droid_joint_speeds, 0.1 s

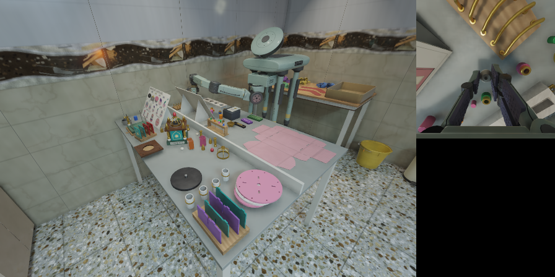R joints 37 104 94 61 76 93 -54, 463 -601 65, 0 -1 -100, -71 -71 1, 22. Torso joints 575. Base. Camera 1434 946 663, -50 -70 -51, -80 60 -4

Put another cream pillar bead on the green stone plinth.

[-0.23, 0.29, -0.20, 0.24, -0.19, 0.23, -0.08, 0.88, -0.001, 0.000, 0.000, 0.00]
